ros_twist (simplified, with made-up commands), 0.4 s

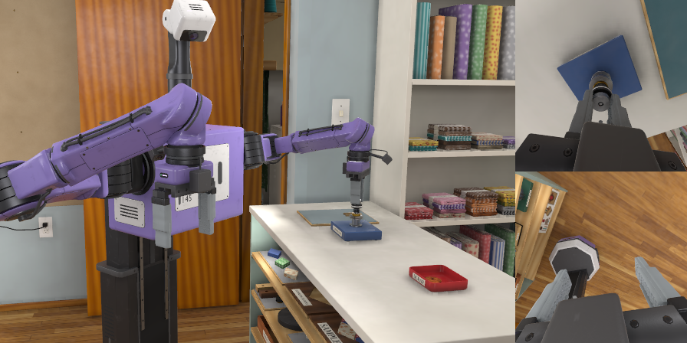R 415 -355 232, 0 0 -100, 0 -100 0, 94. L 276 549 118, 0 0 -100, -20 98 0, 24. Base. Camera 1087 -1041 506, -59 79 -17, 80 61 1

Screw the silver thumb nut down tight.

right_twist: {linear: {x: 0.000, y: 0.000, z: 0.000}, angular: {x: 0.00, y: 0.00, z: 0.00}}
right_gripper: {position: 0.094}
left_twist: {linear: {x: 0.000, y: 0.000, z: -0.001}, angular: {x: 0.00, y: 0.00, z: 0.00}}
left_gripper: {position: 0.039}
cmd_vel: {linear: {x: 0.000, y: 0.000}, angular: {z: 0.000}}
